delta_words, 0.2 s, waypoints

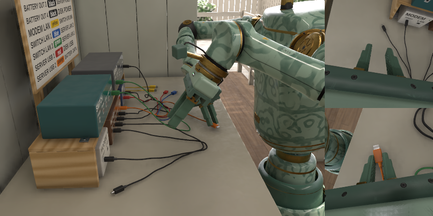R 172 475 995, 31 81 -50, -85 -1 -53, 16. L 20 283 618, -58 82 0, -1 0 100, 30. Base. Camera 1324, -1 39 92, 100 2 0

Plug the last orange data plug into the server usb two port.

R left 11 up 40 away 11 tipaway 1 cw 5 close 16 L right 0 B500500500
